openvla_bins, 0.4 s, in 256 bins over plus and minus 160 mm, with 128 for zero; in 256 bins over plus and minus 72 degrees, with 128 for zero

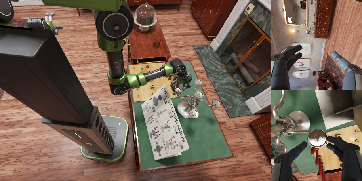R 304 -11 971, -1 54 84, -100 -5 2, 52, tips 0 -34 145, 12 34 146, -12 34 147. L -574 -481 975, -12 -73 67, -1 67 74, 80, tips 0 49 146, 12 -48 147, -12 -48 147. Base. Camera 1817, 2 -53 -85

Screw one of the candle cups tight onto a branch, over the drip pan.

128 113 196 129 145 156 80 128 131 128 128 126 128 128 126 128 128 128 128 128 128 128 162 128 128 128 128 128 128 128 128 128 128 128 128
